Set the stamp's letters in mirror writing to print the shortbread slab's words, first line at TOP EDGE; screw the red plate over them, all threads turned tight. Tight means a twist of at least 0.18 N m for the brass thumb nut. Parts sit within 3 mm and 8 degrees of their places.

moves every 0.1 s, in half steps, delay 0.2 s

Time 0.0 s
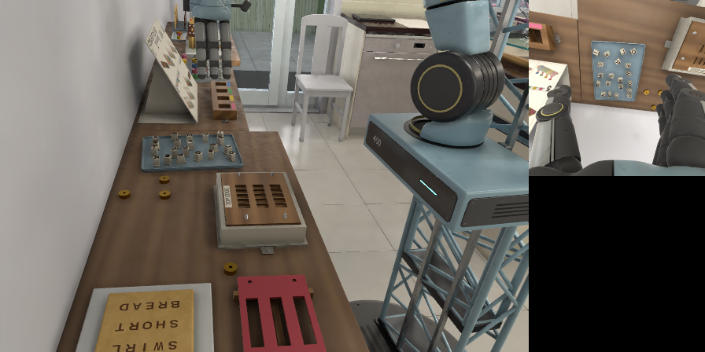C529 R469574525500600500522499403152t500408676i530590678m500590678r470590678e563445492

hold
Ri500503499r500503499
Ri500513494r500513494
Ri500520490r500520490
Ri500528482r500528482
Ri500522485r500522485
Ri500515489r500515489
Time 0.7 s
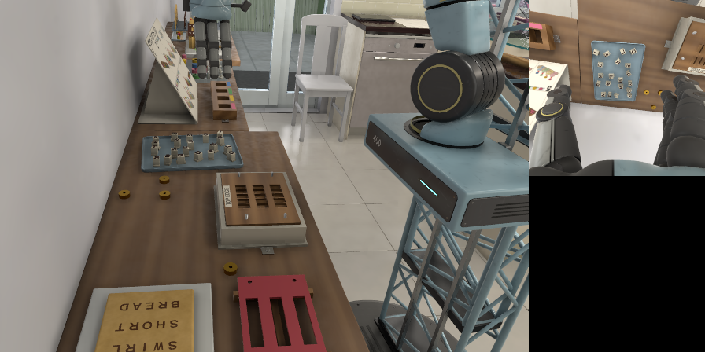C529 R469574525500600500522499403152t500408676i530609669m500590678r470609669e563445492

Ri500508494r500508494
hold
hold
Rt500504500m500497500
Rt500507500m500493500
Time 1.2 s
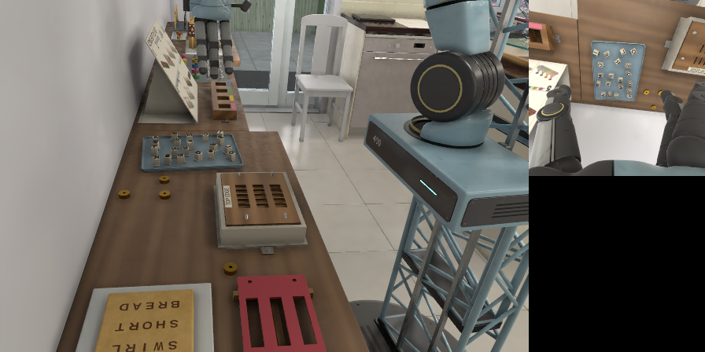C529 R469574525500600500522499403152t500407676i530624658m500590678r470624658e563445492

Rt500510500m500490500
Rt500511500m500489500
Rt500510499m500490499
Rt500508499m500490499
Rt500507499m500489499
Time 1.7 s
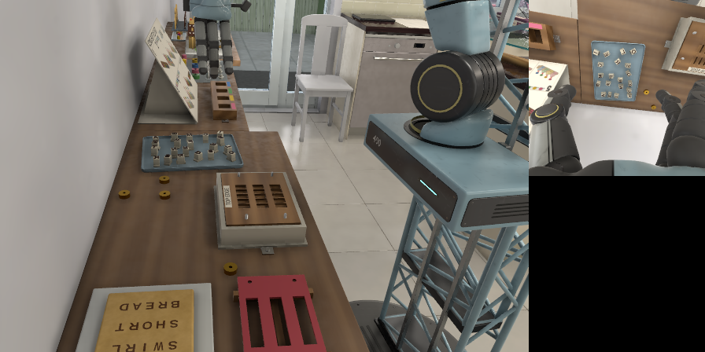C529 R469574525500600500522499403139t500417676i530624658m500580679r470624658e563445492

Rt500506500m500489500
Rt500507500m500489500
Rt500507500m500489500
Rt500508500m500488500
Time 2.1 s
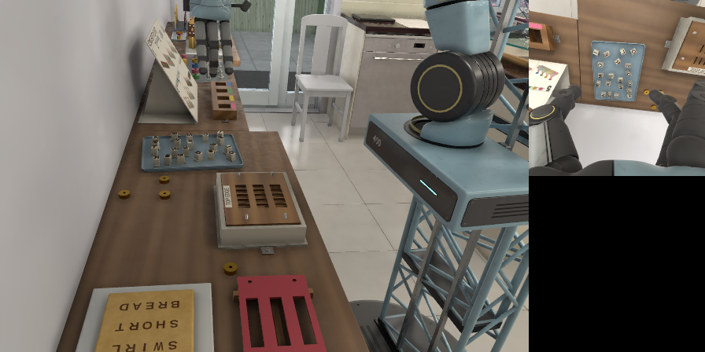C529 R469574525500600500522499403117t500426676i530624658m500566678r470624658e563445492

Rt500509500m500488500
Rt500509500m500488500
Rt500509500m500488500
Rt500509500m500488500
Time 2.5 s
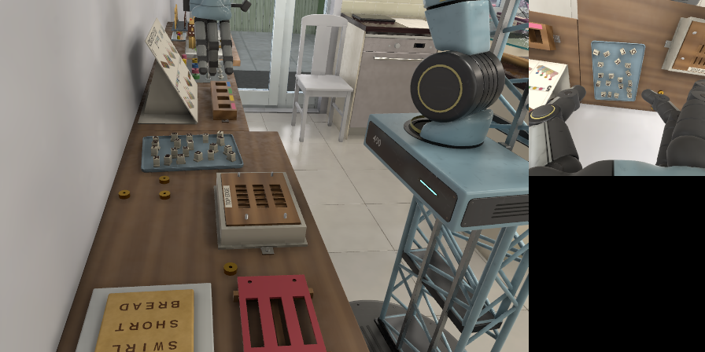C529 R469574525500600500522499403096t500434676i530624658m500553678r470624658e563445492

Rt500509500m500488500
Rt500509500m500488500
Rt500510500m500488500
Rt500511500m500488500
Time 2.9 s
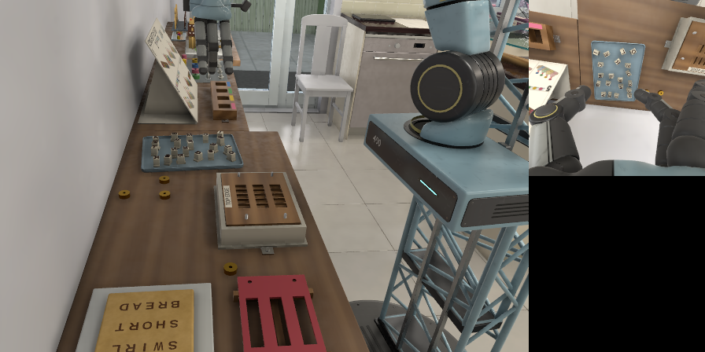C529 R469574525500600500522499403072t500444676i530624658m500539678r470624658e563445492

Rt500512500m500490500
Rt500512500m500496500
Rt500512500m500497500
Rt500512500m500498500
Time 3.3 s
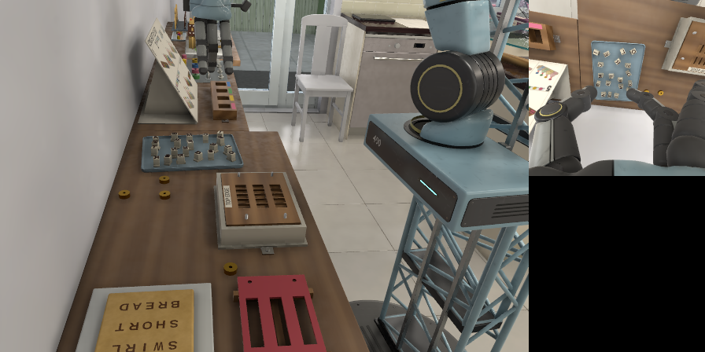C529 R469574525500600500522499403047t500455676i530624658m500525678r470624658e563445492

Rt500513499
Rt500501500m500498500
Rt500508497i500499501m500486495r500499501
Rt500502500i500501499m500500501r500501499
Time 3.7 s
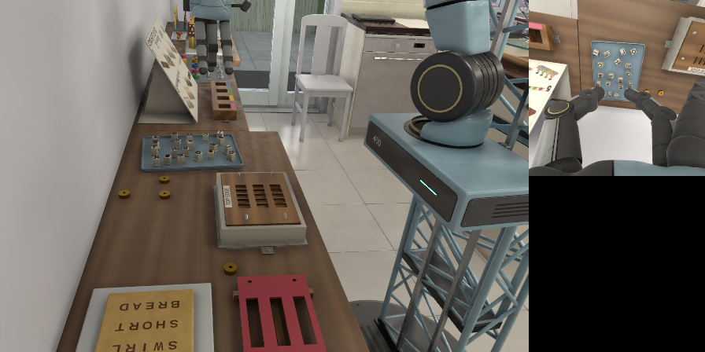C529 R469574525500600500522499403029t500470676i530624658m500522678r470624658e563445492

Rt500505500m500502501
hold
Rt500502500m500498499
Rt500502500i500502498m500502500r500502498
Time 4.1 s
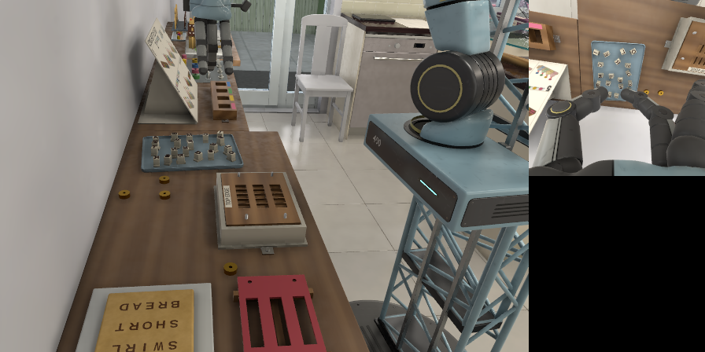C529 R469574525500600500522499403023t500473675i530623659m500519677r470623659e563445492

hold
hold
Ri500503497r500503497 B498500500
B489500500
B474500500
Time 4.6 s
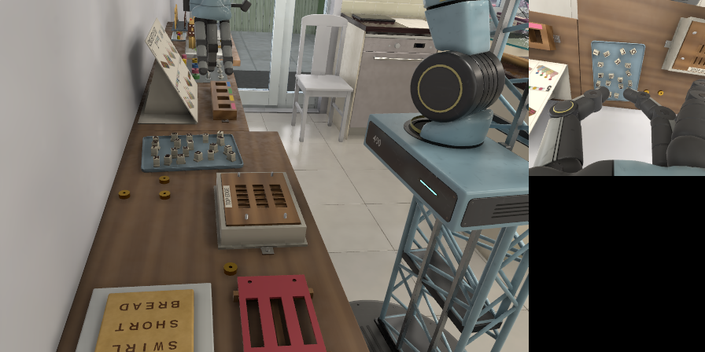C529 R469574525500600500522499403023t500475675i530622659m500522678r470622659e563445492

B459500500
B452500500
B456500500
B469500500
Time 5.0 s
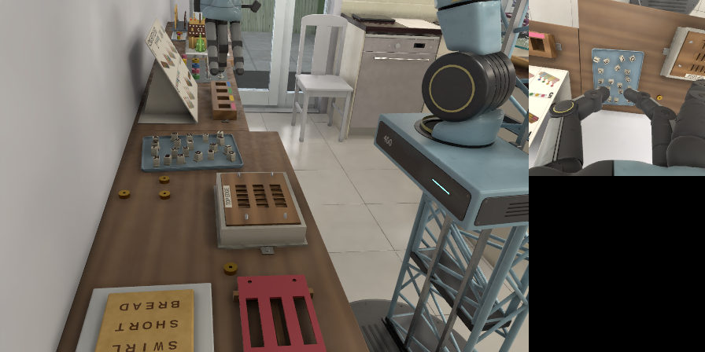C529 R478574527501600500522499403023t500475675i530622659m500522678r470622659e572445495

hold
hold
hold
hold
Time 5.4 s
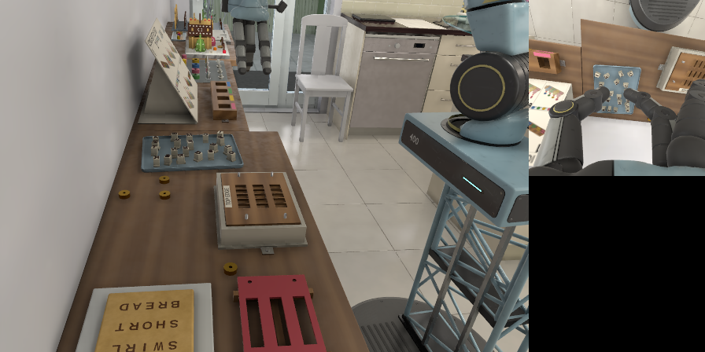C529 R492573531500600499522499403023t500475675i530622659m500522678r470622659e585445498

hold
hold
hold
hold
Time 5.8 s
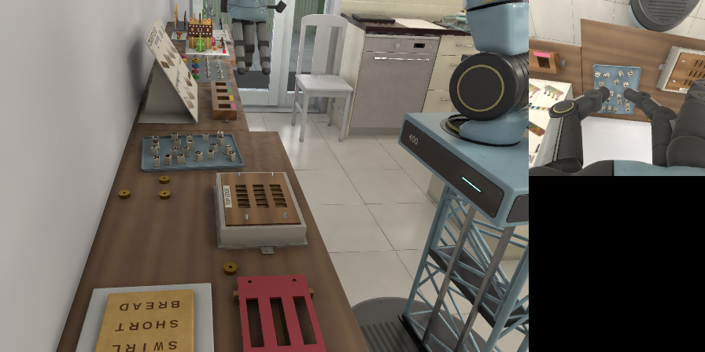C529 R491574530500600500522499403023t500475675i530622659m500522678r470622659e585445497

R497500499500506500500
R492500495500516500500
R482500490498536501500
R473500482496558500500
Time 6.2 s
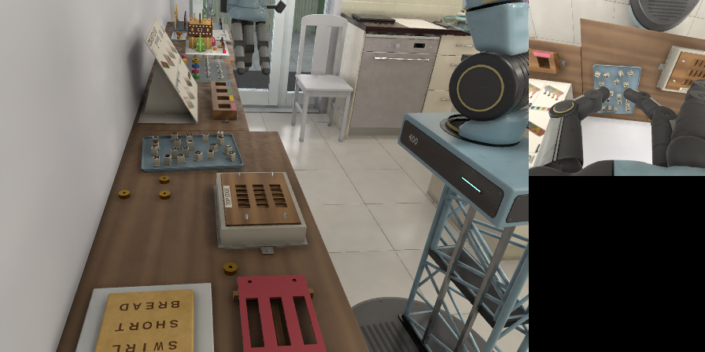C529 R491574530500600500521499402023t500475675i530622659m500522678r470622659e585445497

R463500478496576500500
R458500476496584500500
R458500474497588502500
R459498475497588502500
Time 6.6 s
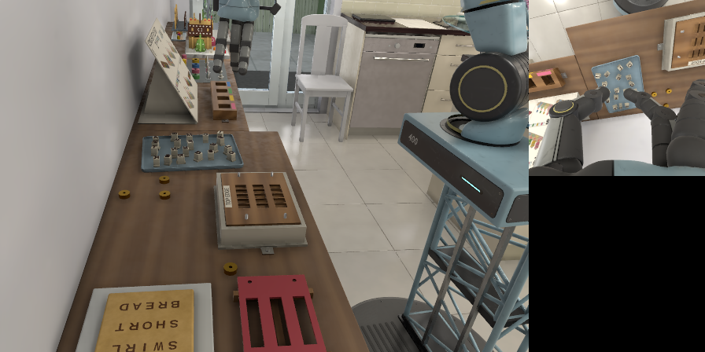C529 R486574527500600497483497401023t500475675i530622659m500522678r470622659e581446496

R462498476498584504500
R462500476498582504500
R462500476498582504500
R459504475499582505500
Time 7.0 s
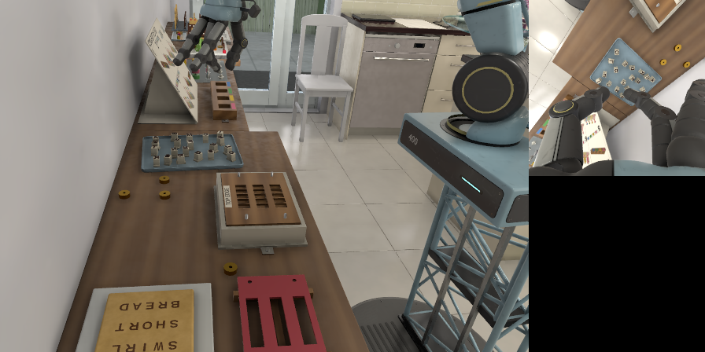C529 R477574522497600496428495430023t500475675i530622659m500522678r470622659e575447492

R459508475499582505500
R462524476499580505500
R462542476499580505500
R464558475500578504500
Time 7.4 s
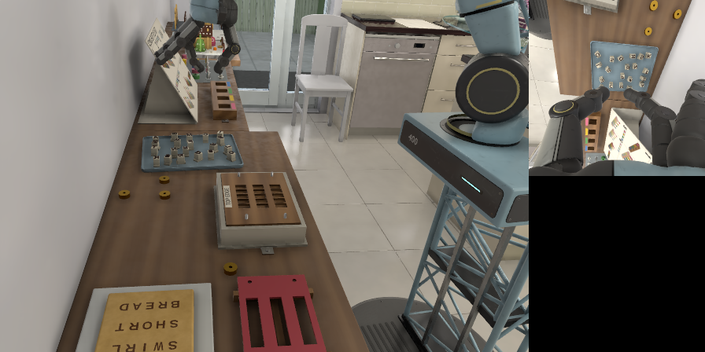C529 R469575517493600499402492482023t500475675i530622659m500522678r470622659e570448487

R464564475502576503500
R465570477502576503500
R463574478503576505500
R461576477503576505500
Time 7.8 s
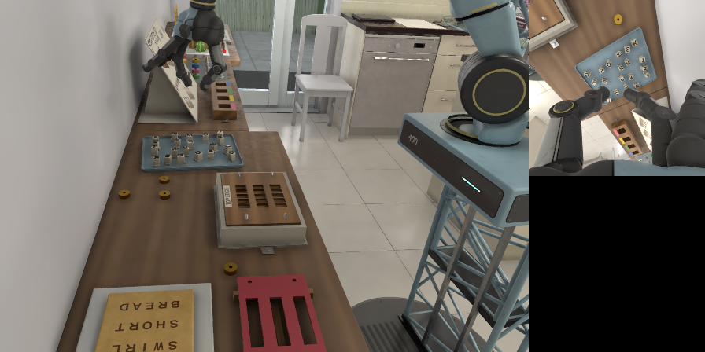C529 R461585513491600504408490538023t500475675i530622659m500522678r470622659e560452481

R461576474502578503500
R459578475504580502500
R459578475504580502500
R461578474504578502500
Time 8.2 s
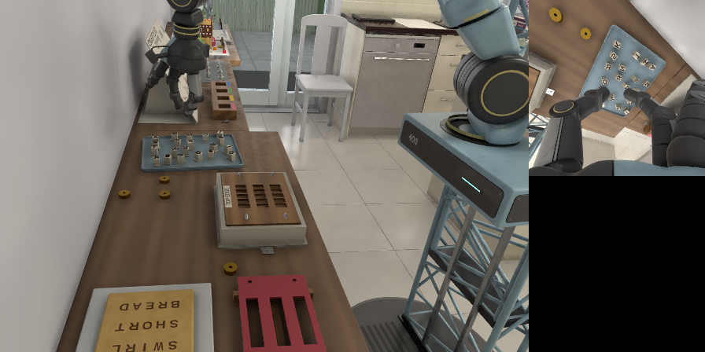C529 R453601508493599510442488581023t500475675i530622659m500522678r470622659e545460472

R463576478505574501500e430570446
R472560484505554501500e448558461
R483536491503532501500e470536478
R495514496501514502500e489514490
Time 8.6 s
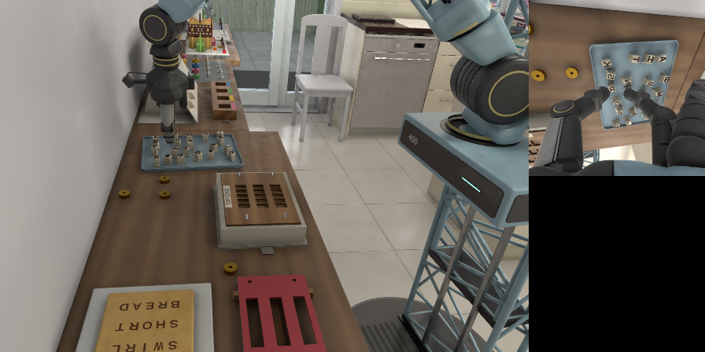C529 R445617504500599515495485599023t500475675i530622659m500522678r470622659e529474460

Re498502497
hold
hold
hold
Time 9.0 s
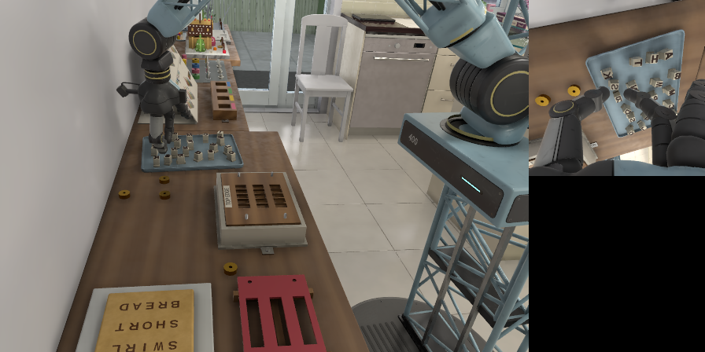C529 R443622502502599517510483598023t500475675i530622659m500522678r470622659e525479457

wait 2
R502508503
R503518505497502499500
R502528503
R498528501
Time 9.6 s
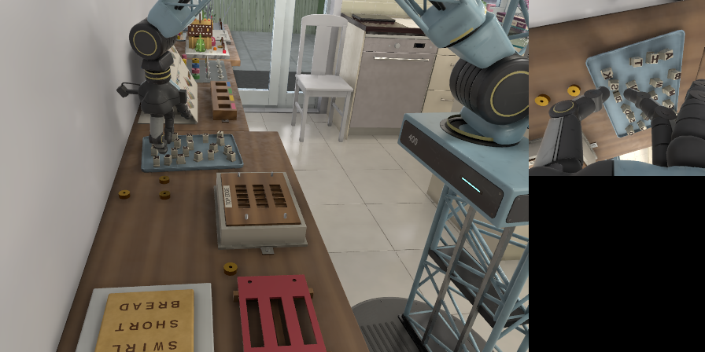C529 R443622503501599517509483598023t500475675i530622659m500522678r470622659e525479457

R499528498
R499526498
R500522500
R500514500
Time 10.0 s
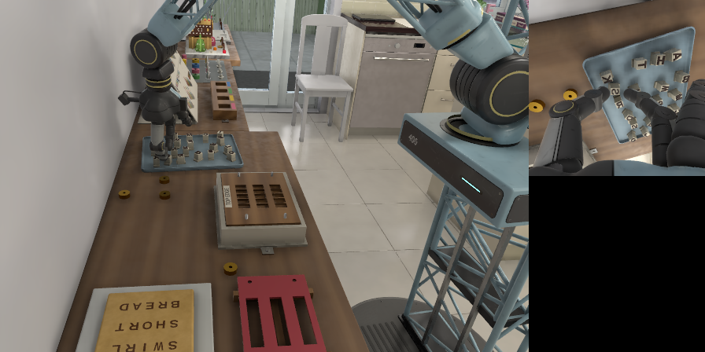C529 R443628503502599516510484598023t500475675i530622659m500522678r470622659e522482458

hold
hold
hold
Rt500502500i500503497m500497500r500503497
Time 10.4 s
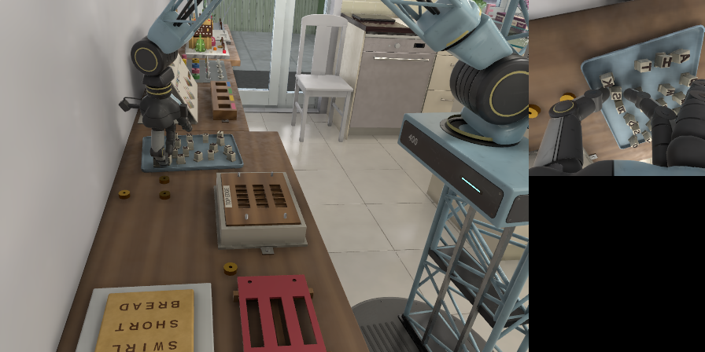C529 R443631503502599516510484598023t500475675i530622659m500522678r470622659e521484458

Rt500504500m500496500
Rm500496500
Rt500504500i500503497m500496500r500503497
Rt500501500i500503497m500498499r500503497
Rt500503499i500499500m500494498r500499500
R500494500i500497502r500497502
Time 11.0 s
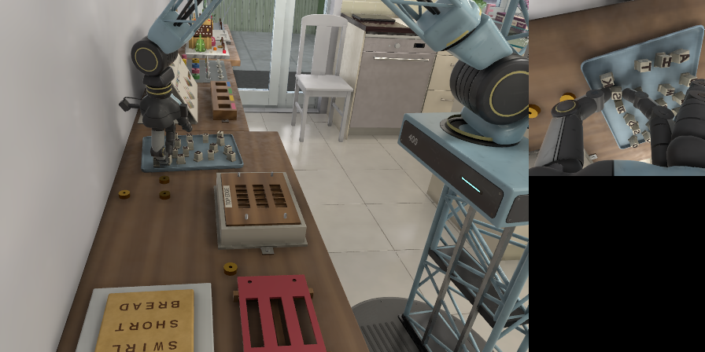C529 R443631503502599516510484598016t500479676i530621660m500518678r470621660e521484458

R500486500t500503499i500496503r500496503
R505464497500498500500i500498501r500498501
R511438491500492500500
R526424477500476500500i500502498r500502498
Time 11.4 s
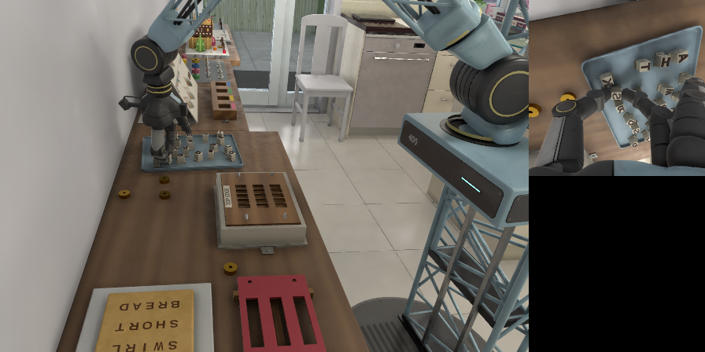C529 R443630503502599516510484598015t500479675i530614666m500517677r470614666e521484458

R548428459500454500500
R570448442502432499500
R586472430502416499500
R592492421500408500500
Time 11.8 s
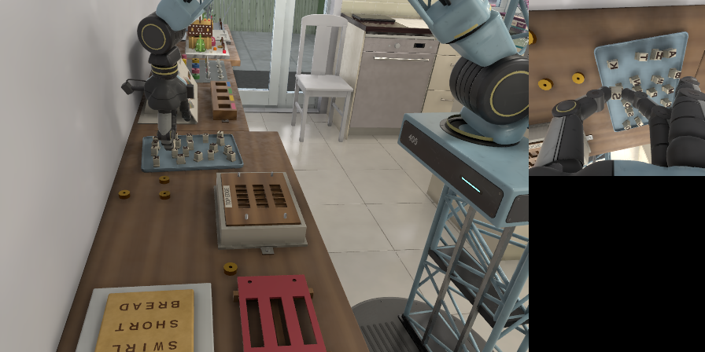C529 R448617498499599516493484599015t500479675i530609670m500517677r470609670e532472457

R597500421500408500500
R597500421500408500500
R596500419499406498500
R592500421499406498500
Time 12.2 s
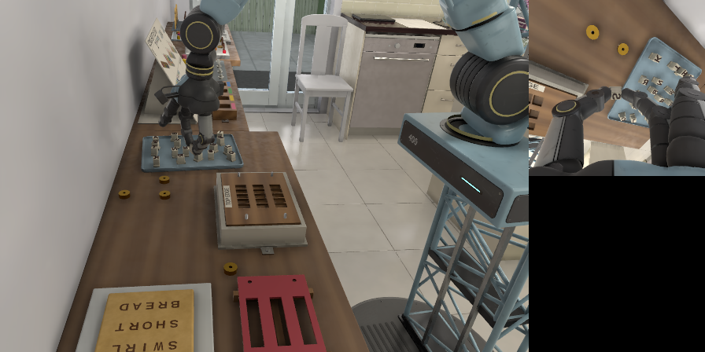C529 R467613483489599513436483575015t500479675i530608670m500517677r470608670e549457459

R590500425499410498500
R581504433499422498500
R562506448499438498500
R539510467498460497500
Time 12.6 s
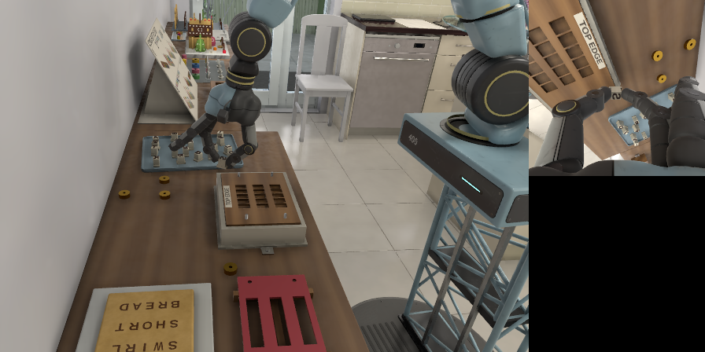C529 R486613466483598503403483518015t500479675i530608670m500517677r470608670e562448464

R517508485498482497500
R504506495499496498500
hold
hold
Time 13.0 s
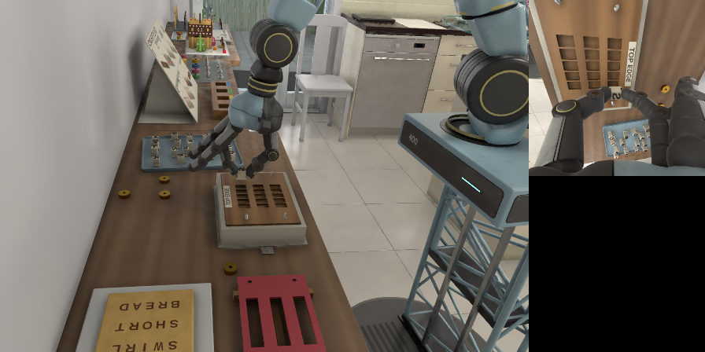C529 R495614458483599498402483486015t500479675i530608670m500517677r470608670e566447468

hold
hold
hold
hold
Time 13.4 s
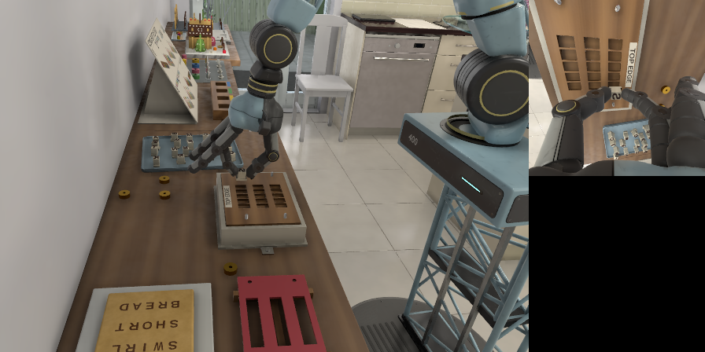C529 R495615458484599498402483487015t500479675i530608670m500517677r470608670e566447468

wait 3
R499508498501498497500
R501516497
R499520498
R500516500
R500512500
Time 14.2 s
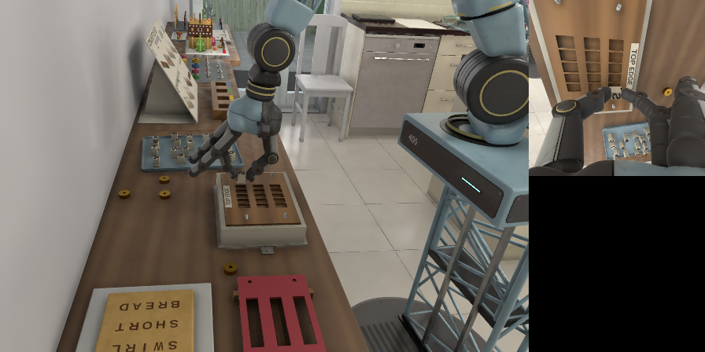C529 R495617457485599498402485486015t500479675i530608670m500517677r470608670e564448468

R500508500
R500506500
R499506503
R498506501
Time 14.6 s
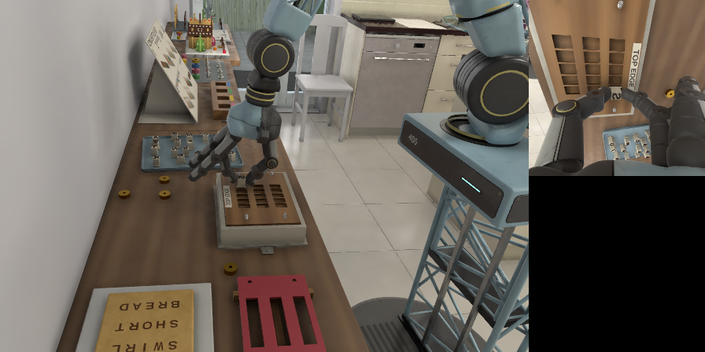C529 R495619457485599498402485486015t500479675i530608670m500517677r470608670e561449468

R500504500
hold
hold
hold
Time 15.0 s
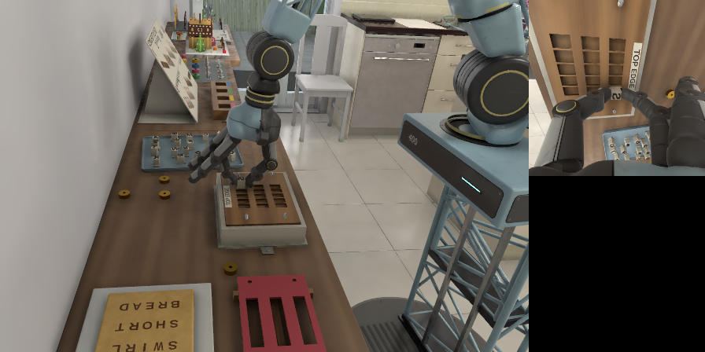C529 R495620457485599498402485486015t500479675i530608670m500517677r470608670e560450468

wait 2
R500504500t500502500i500503498m500498500r500503498
R500506500t500501500i500501500m500499500r500501500
Rt500499500m500501500
R500504500
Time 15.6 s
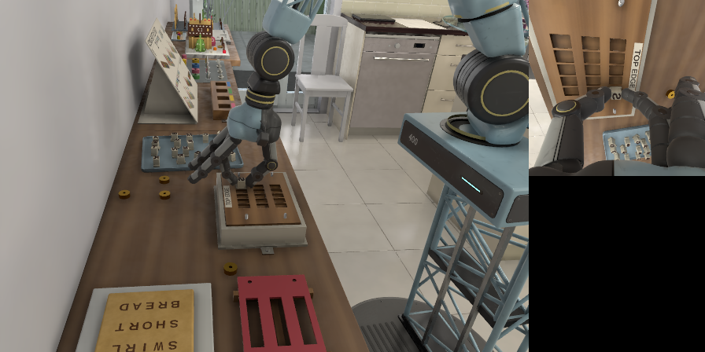C529 R495621457485599498402485486015t500479675i530609670m500518678r470609670e560450468

Rt500498500i500499501m500501499r500499501
R503504501i500501500r500501500
R503502501t500497501
R500498500m500499500
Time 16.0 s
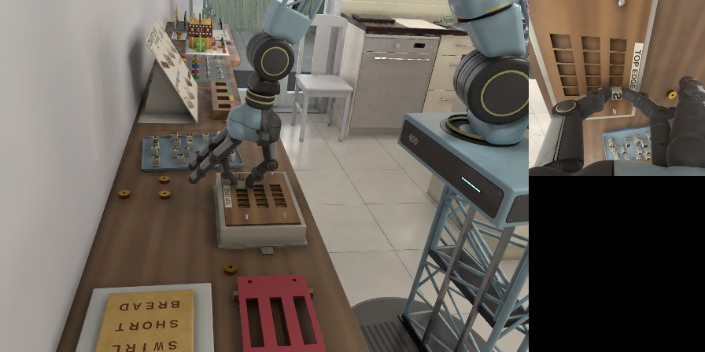C529 R495621457485599498402485486017t500479675i530609670m500519678r470609670e560450468

R500490500t500496501
R501480502i500501499r500501499
R500468512t500499500i500507495m500501500r500507495
R495464526499502498500i500512491r500512491e528486527
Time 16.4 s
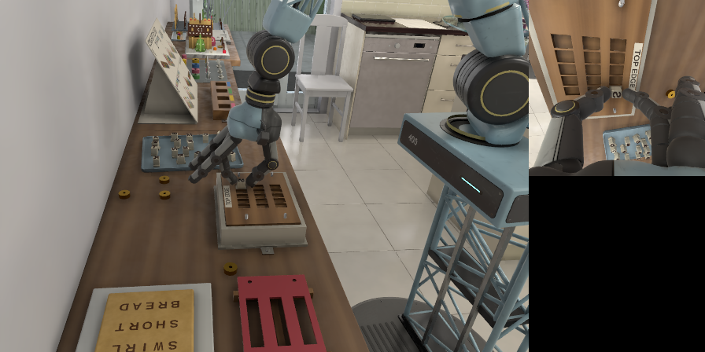C529 R495620457485599498402485486019t500477676i530608671m500519677r470608671e561450468

R486474558499506498500i500510493r500510493e516494542
R478492588499510498500e502504550
R474500612499512498500i500509493m500501500r500509493e495512557
R473500621502512499500i500509492r500509492e493514562
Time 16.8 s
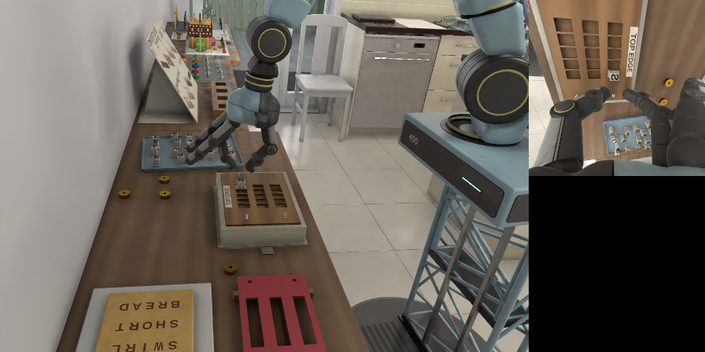C529 R494614466485599498402485489020t500476676i530615665m500520677r470615665e566447472

R471498627502512499500i500505496r500505496e493516562
R470500628502512499500i500505496r500505496
R470500628500512500500i500505496r500505496
R471500627500512500500i500503497r500503497
